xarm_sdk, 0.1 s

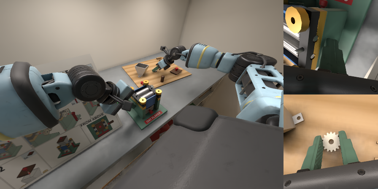R 606 -562 26, 66 10 -75, 15 -99 0, 28. L 407 -196 76, -5 -57 -82, 6 82 -57, 0. Base. Head -42 44. Camera 191 -54 386, 54 -48 -69, -67 -75 0
right.set_servo_cartesian([606.2, -562.2, 25.5, -179.9, -41.8, 8.5])
right.set_gripper_position(216)
left.set_servo_cartesian([407.2, -195.9, 76.0, -145.2, -0.3, 175.4])
left.set_gripper_position(0)
base.move(0.0, 0.0, 0.0)
head.move(-41.8, 44.0)

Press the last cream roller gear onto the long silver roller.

right.set_servo_cartesian([606.3, -562.7, 25.5, -179.8, -41.8, 8.4])
right.set_gripper_position(0)
left.set_servo_cartesian([407.0, -198.0, 76.0, -145.0, -0.2, 175.4])
left.set_gripper_position(2)
base.move(0.0, 0.2, 0.0)
